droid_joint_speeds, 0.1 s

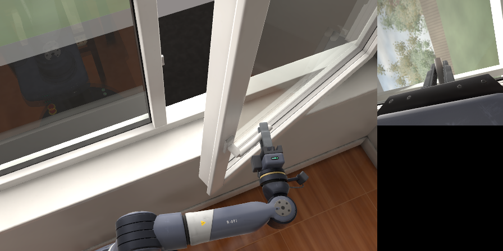R joints 102 21 69 -90 -85 0, 182 -495 1418, 96 -30 0, 0 -1 -100, 17. Torso joints 540. Camera -180 -123 2365, 42 -18 -89, -38 -92 1

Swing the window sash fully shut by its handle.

[-0.51, -0.42, 0.51, 0.03, 0.79, -0.10, 1.00, 0.000]
